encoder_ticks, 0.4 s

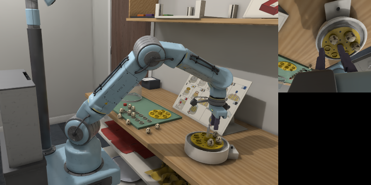R joints 48 34 31 86 -40 76 -1, 546 -256 118, 1 0 -100, -54 -84 -1, 32. Torso joints 439. Base. Camera -207 -810 514, 53 80 -30, 84 -54 4
2589,2438,2400,3031,1596,2910,2031,32,439,0,0,2048

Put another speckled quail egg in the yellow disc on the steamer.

2547,2412,2463,3130,1588,2848,2039,32,439,0,0,2048
